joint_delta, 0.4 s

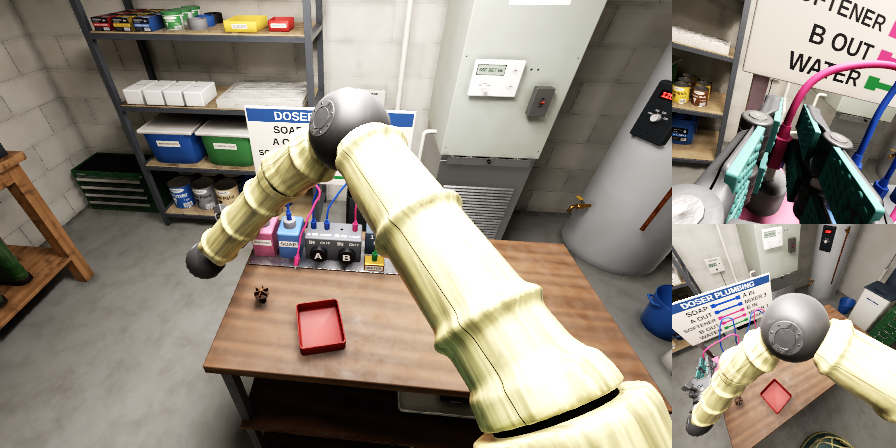R joints 107 -10 37 84 42 94 140, 910 76 184, 87 -49 -3, -49 -87 0, 15. Torso joints 730. Camera 135 -15 729, 76 -13 -63, -17 -98 0

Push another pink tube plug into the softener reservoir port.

R495502496495496496501485
